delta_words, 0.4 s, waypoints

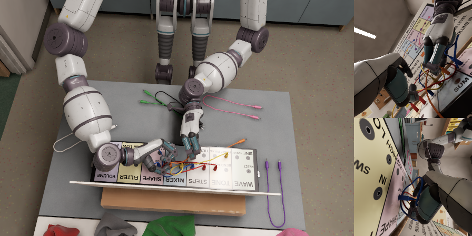R 13 1099 329, 74 52 -41, 55 -12 83, 5, tips 24 40 133, 26 77 135, 9 54 92. L 98 1058 348, 28 55 -79, 22 76 61, 12, tips 24 -36 134, 26 -82 136, 9 -54 93. Base. Camera 1194, 2 90 43, 100 -3 0

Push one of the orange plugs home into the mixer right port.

R down 1 tipaway 0 close 5t500506500i501494500m500500500 L down 1 open 1t500500500m500501500 B500500500
